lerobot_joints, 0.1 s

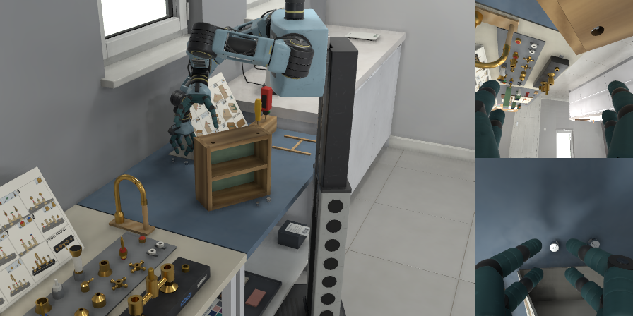R joints 65 43 -111 76 -102 50 -108, 455 -277 892, -1 0 -100, 86 -52 -1, 25, tips 19 -20 131, 19 21 131, -19 20 131, -19 -20 131. L joints 103 -6 -119 91 100 -104 86, 381 69 1157, 7 70 -71, -100 9 0, 112, tips 19 66 131, 19 -66 131, -19 -66 131, -19 65 132. Torso joints 927. Base. Camera 276 1850 1869, -2 -90 -43, -100 2 0
{"right_j1.pos": 65.1, "right_j2.pos": 43.0, "right_j3.pos": -110.8, "right_j4.pos": 76.0, "right_j5.pos": -101.6, "right_j6.pos": 50.1, "right_j7.pos": -108.2, "right_grip.pos": 22, "right_thumb_x.pos": 18.6, "right_thumb_y.pos": -20.2, "right_thumb_z.pos": 131.1, "right_index_x.pos": 18.6, "right_index_y.pos": 20.6, "right_index_z.pos": 130.7, "right_middle_x.pos": -18.6, "right_middle_y.pos": 20.4, "right_middle_z.pos": 130.7, "right_ring_x.pos": -18.6, "right_ring_y.pos": -20.2, "right_ring_z.pos": 130.9, "left_j1.pos": 102.6, "left_j2.pos": -5.9, "left_j3.pos": -119.2, "left_j4.pos": 91.5, "left_j5.pos": 99.9, "left_j6.pos": -104.4, "left_j7.pos": 85.7, "left_grip.pos": 100, "left_thumb_x.pos": 18.8, "left_thumb_y.pos": 65.9, "left_thumb_z.pos": 131.5, "left_index_x.pos": 18.6, "left_index_y.pos": -65.5, "left_index_z.pos": 131.1, "left_middle_x.pos": -18.6, "left_middle_y.pos": -65.6, "left_middle_z.pos": 131.0, "left_ring_x.pos": -18.6, "left_ring_y.pos": 65.3, "left_ring_z.pos": 131.6, "t1.pos": 927.4, "forward.pos": 0.0, "left.pos": 0.0, "turn_left.pos": 0.0}

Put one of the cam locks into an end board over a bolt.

{"right_j1.pos": 62.3, "right_j2.pos": 40.3, "right_j3.pos": -110.8, "right_j4.pos": 71.1, "right_j5.pos": -101.5, "right_j6.pos": 47.4, "right_j7.pos": -110.3, "right_grip.pos": 22, "right_thumb_x.pos": 18.6, "right_thumb_y.pos": -21.0, "right_thumb_z.pos": 131.1, "right_index_x.pos": 18.6, "right_index_y.pos": 21.0, "right_index_z.pos": 130.8, "right_middle_x.pos": -18.6, "right_middle_y.pos": 20.7, "right_middle_z.pos": 130.8, "right_ring_x.pos": -18.6, "right_ring_y.pos": -20.4, "right_ring_z.pos": 131.0, "left_j1.pos": 102.6, "left_j2.pos": -5.9, "left_j3.pos": -119.2, "left_j4.pos": 91.4, "left_j5.pos": 99.9, "left_j6.pos": -104.4, "left_j7.pos": 85.7, "left_grip.pos": 100, "left_thumb_x.pos": 18.8, "left_thumb_y.pos": 65.3, "left_thumb_z.pos": 131.2, "left_index_x.pos": 18.6, "left_index_y.pos": -65.6, "left_index_z.pos": 131.0, "left_middle_x.pos": -18.6, "left_middle_y.pos": -65.5, "left_middle_z.pos": 131.1, "left_ring_x.pos": -18.6, "left_ring_y.pos": 65.7, "left_ring_z.pos": 131.4, "t1.pos": 927.4, "forward.pos": 0.2, "left.pos": 0.0, "turn_left.pos": 0.0}
